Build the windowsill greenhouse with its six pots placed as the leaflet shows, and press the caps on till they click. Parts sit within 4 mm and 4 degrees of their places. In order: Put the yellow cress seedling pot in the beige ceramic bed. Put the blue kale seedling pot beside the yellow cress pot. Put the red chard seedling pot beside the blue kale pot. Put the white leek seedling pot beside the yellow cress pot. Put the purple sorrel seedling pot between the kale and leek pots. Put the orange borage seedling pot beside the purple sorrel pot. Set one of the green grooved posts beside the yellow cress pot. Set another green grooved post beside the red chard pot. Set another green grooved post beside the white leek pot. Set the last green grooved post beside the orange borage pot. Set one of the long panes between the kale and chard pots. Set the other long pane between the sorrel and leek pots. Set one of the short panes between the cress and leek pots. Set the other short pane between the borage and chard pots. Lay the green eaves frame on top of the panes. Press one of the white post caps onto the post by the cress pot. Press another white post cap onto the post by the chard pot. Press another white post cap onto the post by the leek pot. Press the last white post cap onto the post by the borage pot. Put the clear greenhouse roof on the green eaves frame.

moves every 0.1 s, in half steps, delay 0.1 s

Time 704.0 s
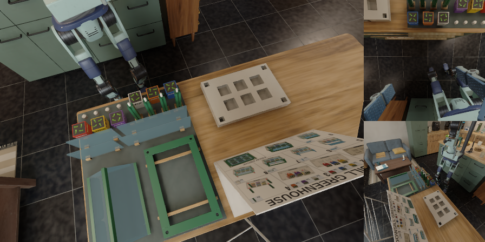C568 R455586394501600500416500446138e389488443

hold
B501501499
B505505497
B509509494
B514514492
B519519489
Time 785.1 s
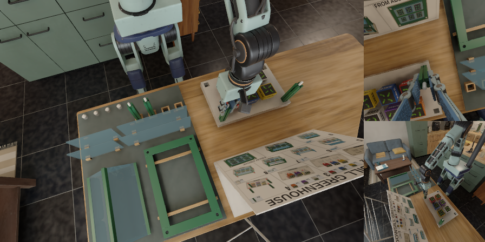C568 R536636314501600499404500470022e505515378

hold
hold
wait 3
R500480500
R498460500
R494434501
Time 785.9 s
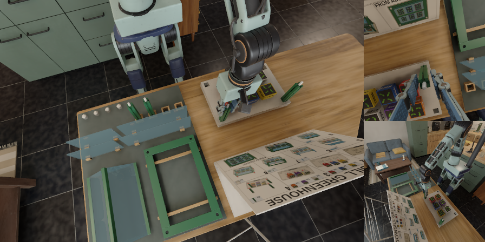C568 R536633314501600499405500470032e503513379

R486418502
R463418504
R438434508
R417456508
R403474510
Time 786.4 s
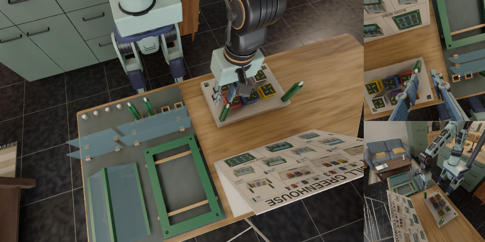C568 R526614315501600499405501470032e492502386

R398488513
R398498513
R398502513e463480514
R397504511
R399504511
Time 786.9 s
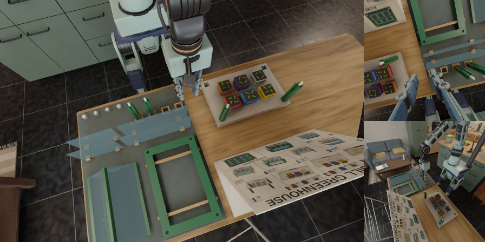C568 R498612318501600499405501470032e479495391

R394504512
R400506513
R403510512
R423512509
R450516506502500502500
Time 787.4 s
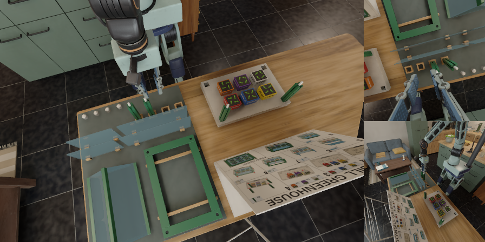C568 R470614322501600499405501470032e469492392

R475524504
R492526501
R500516498
hold
hold
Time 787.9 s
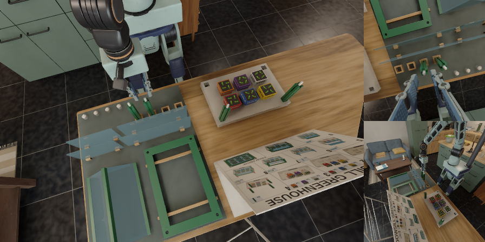C568 R465619322500600500405500470032e470493389

R500500500
R500504500
R500520500500502500500
R500540500
R500560500
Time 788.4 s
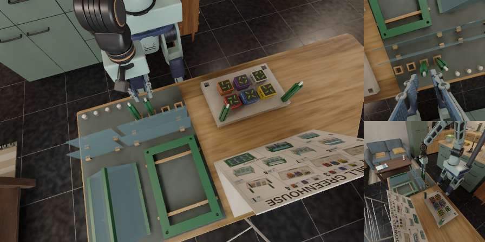C568 R465624322500600500404500471032e471495386

R500568500
R500556500
R500536500e510516475
R500518502e508510487
hold
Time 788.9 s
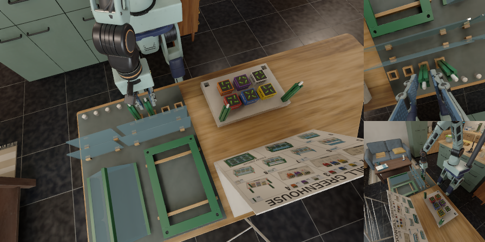C568 R465636322500600500404500471032e474500378

R500500500
R500500500500500498479
hold
R500500500500500500500
hold
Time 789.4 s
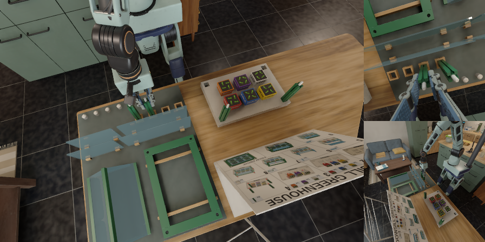C568 R465637322501600500404501471020e474500377

hold
hold
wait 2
R502478500
R506458503
R522444516
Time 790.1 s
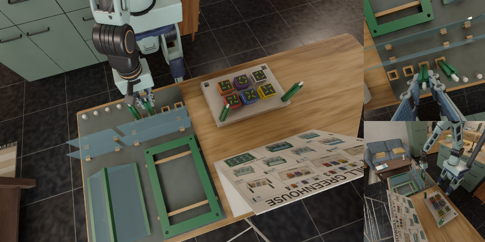C568 R466633322501600499404501471019e473497381

R543444532
R567458546
R584474555
R591488558
R593494559
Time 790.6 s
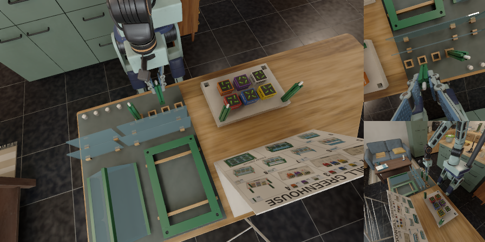C568 R482622333500600499404500471019e473491397

R594498557
R596500555
R598500554
R599500552
R597500547
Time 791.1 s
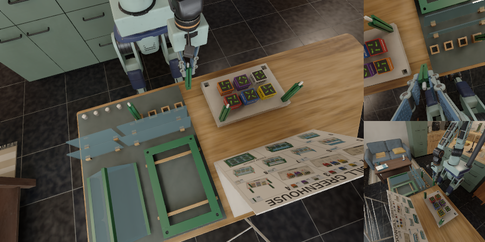C568 R509622349500600500404500471019e478491404

R602500546
R600500544
R600500542e546516516
R601500540
R605500538
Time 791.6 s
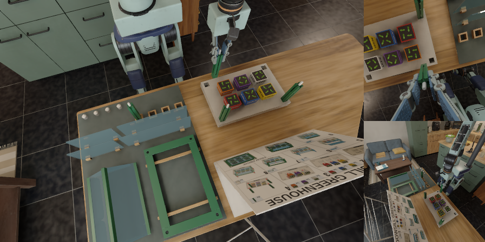C568 R536622361500600500404500471019e491495407

R604500534
R604500532
R608500531
R609502529
R607504527
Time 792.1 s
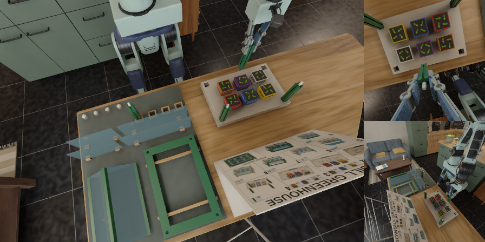C568 R566622371500600500404500471019e507504409

R602508522
R582512516
R557516510
R530522505
R510524502
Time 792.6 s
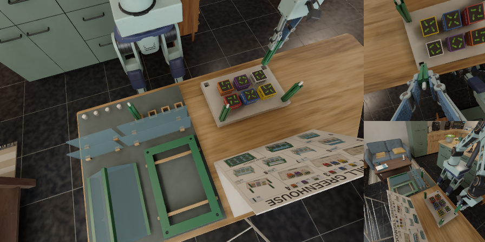C568 R588625375500600500404500471019e519514409

R500516500
hold
hold
hold
R500510498
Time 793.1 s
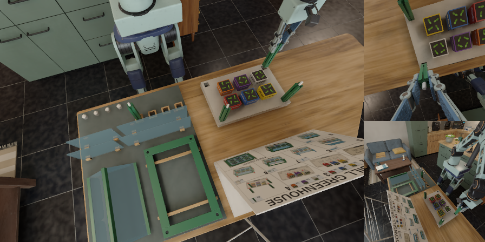C568 R588628376501600500404501471019e519515409

R500522498
R500526500
R498526500
R500522500
R500520500
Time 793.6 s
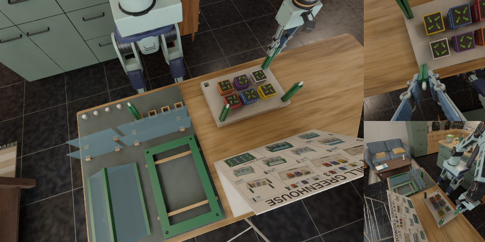C568 R588634375501600500404501471019e522518408

R500512500
R500504500
hold
hold
R500500500498500500513
hold
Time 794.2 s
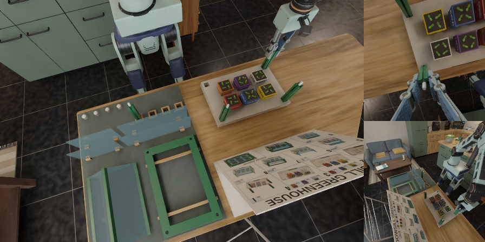C568 R588636375501600500404501471019e522518408

hold
hold
hold
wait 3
R500480500
R500458500e488484510
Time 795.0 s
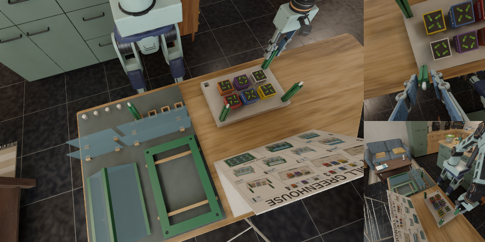C568 R588635375501600499404501471032e521517408

R494430497e476470512
R483416493e464462506
R461418481e451454502
R436434473e443452498
R417456465e440452494
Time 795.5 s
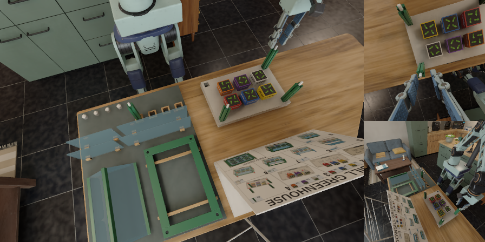C568 R582616373502600499404501471032e510506410

R404476459e441456492
R400490458
R400498458
R402500459
R398502456
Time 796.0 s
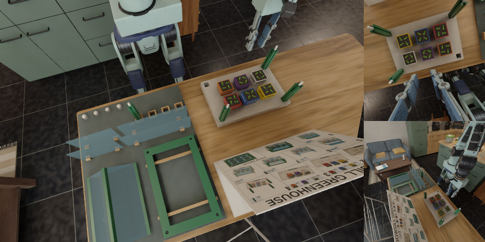C568 R556612362502600499404501471032e494496408

R398502456
R402500459
R400500458
R402500459
R402502459
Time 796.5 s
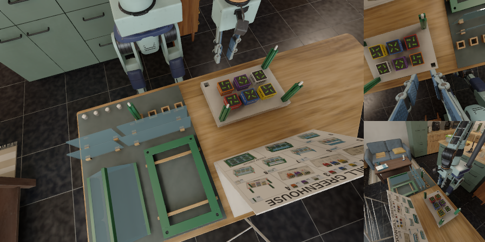C568 R525612349502600499404502471032e480491405

R402502459
R402502457
R400502456
R402500459
R398500458
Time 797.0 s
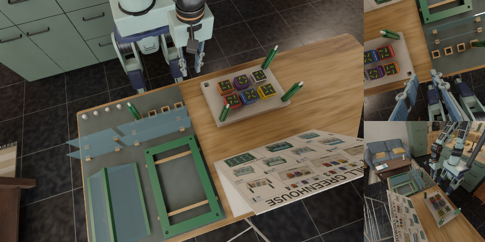C568 R497612337502600499404502471032e472489402

R400502458e493504483
R400504458
R402502459
R400502458500500502500
R400506458
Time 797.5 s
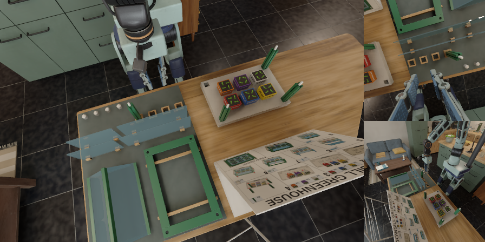C568 R472613326502600499404501471032e469491395

R408508460
R427512467500500502500
R447516479
R473522489
R492526497
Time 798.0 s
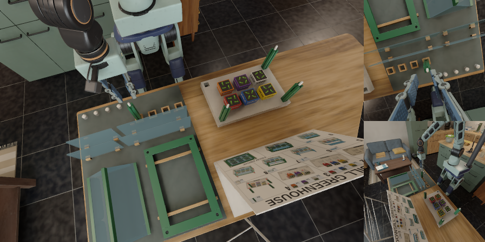C568 R452616318501600500404501471032e467494385

R500518500
hold
hold
hold
R500520498
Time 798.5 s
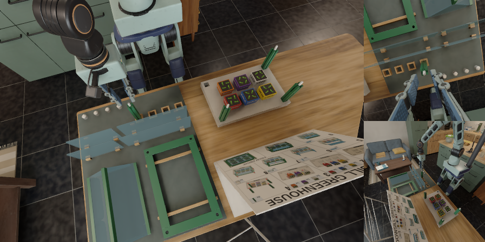C568 R452619318501600499404501471032e468495384

R500542500
R500560500
R502568500
R500556500e514524466
R500538502e510518475
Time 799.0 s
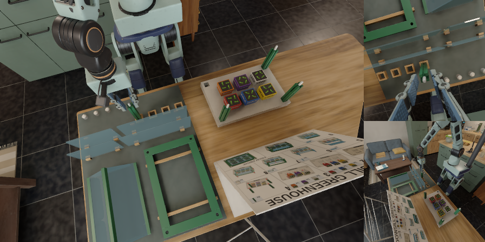C568 R452633318501600500404500471032e470501375

R500518500e504508489
R500504500e500500498
Re500498502
R500500500500502500479
hold
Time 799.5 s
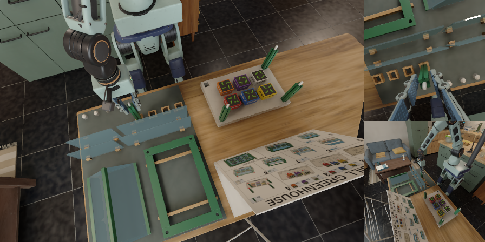C568 R452636318501600499404500471032e471502373

hold
hold
hold
hold
hold
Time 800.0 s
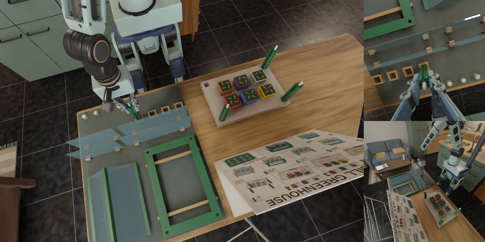C568 R452636318501600499404500472019e471502373

hold
R502480500
R506460503
R522448512
R543444522
R565456534
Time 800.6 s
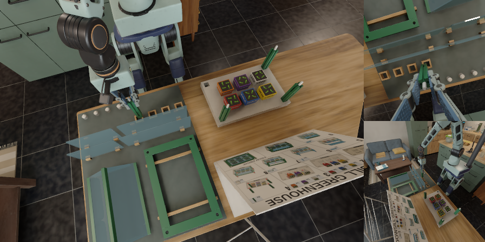C568 R457626320501600499404500472019e471496383

R584472543
R591486548
R593494549
R593498549
R595500549500498498500
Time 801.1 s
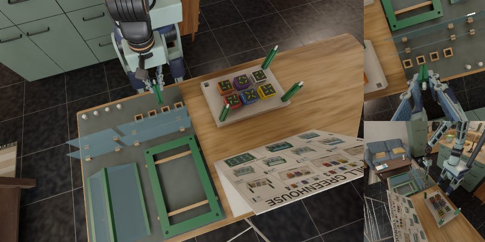C568 R481622333500600499404500472019e474492396

R595500549
R593500549
R593502549
R593502549
R593504549
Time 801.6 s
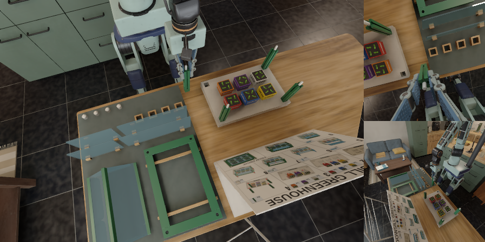C568 R507622346500600499404500471019e479491403

R588508546
R571512537e534510512
R549516525
R522520512
R506524503
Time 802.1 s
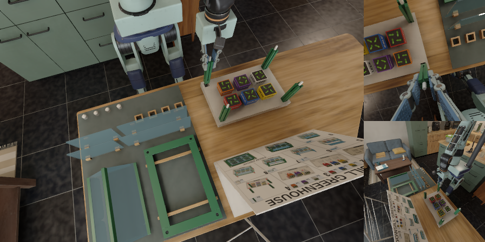C568 R523626355500600499404500471019e487494405

R498516500
R500504500
hold
hold
R500510498
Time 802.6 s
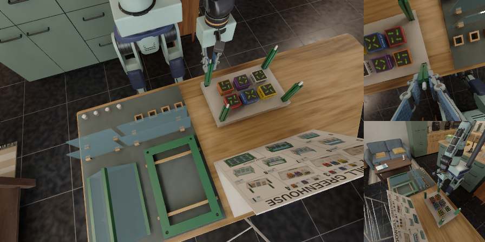C568 R523628355501600500404501471019e488494404

R500522498
R500526498
R498526500
R500524500
R500520500
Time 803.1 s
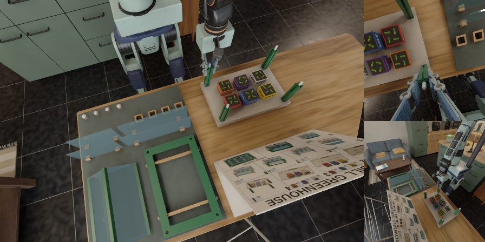C568 R523635355501600500404501471019e493497401

R500512500
hold
hold
R500502500500500500513
hold
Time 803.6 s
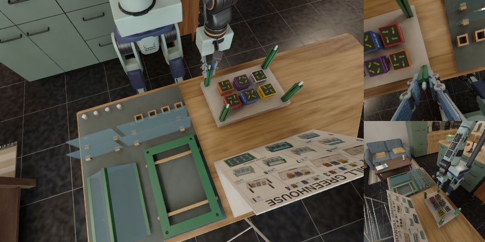C568 R523636355501600500404501471022e493498400

hold
hold
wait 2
R500482500
R498460500
R494434497500498500500
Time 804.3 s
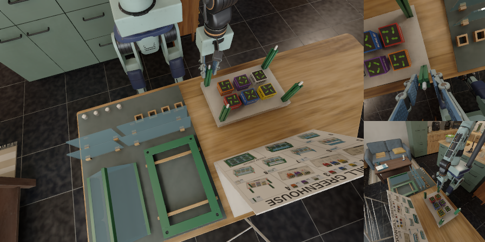C568 R523634355501600500404501471032e491496402

R489420496500494502500
R471428491500484502500
R456444486502476500497
R446464483502470500500
R445478480500466502500
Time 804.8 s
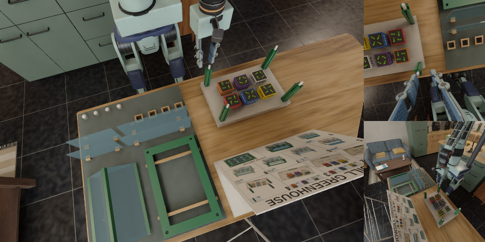C568 R516616353501600500409501458029e475489407

R445490478500464502500
R447496477500464502500
R451502475500464502500
R456504474500466502497
R456504472500466500500
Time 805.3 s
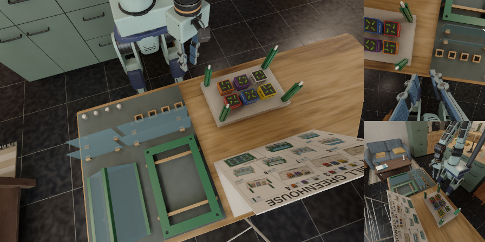C568 R501614346501600500429500430029e470489406

R456504470500464500500
R457506468500464502500
R463506469500466502500
R465506468500466502500
R461506465500464500497
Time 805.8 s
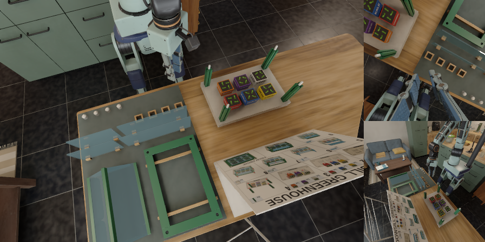C568 R489616337500600500459500409026e470490401

R464506463500464500500
R466506464500466500497e510508477
R468506462498464502500
R469508458498464502500
R467508454500466500500
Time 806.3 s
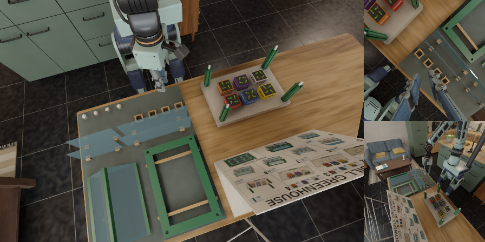C568 R480617327500600500489500401022e472492393

R468510452500466500500
R470514448498464500500
R472518449498466500497
R476526453500472500497
R482532462500478500500
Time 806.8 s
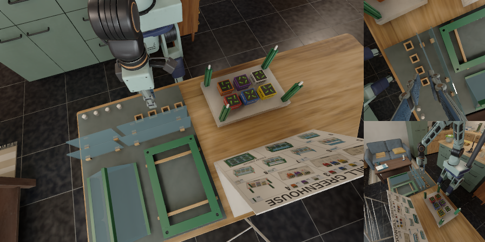C568 R472621314501600500521500402021e472498380

R490534478498488500500
R495530491
R500520500
hold
hold
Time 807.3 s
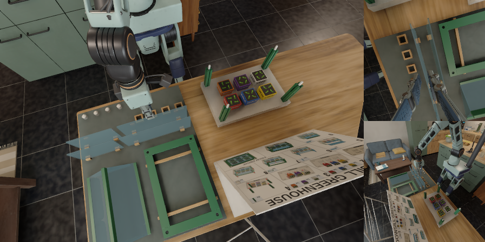C568 R470629310501600500529500404019e472501375

R500498500
R500502500
R500516500
R502532500500498502500
R502546500
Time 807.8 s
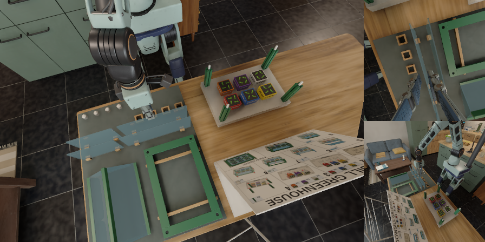C568 R470631310501600500529500404019e473502373

R502552500500500500500
R500544500
R498530500e509514483
R498516502
R500504500
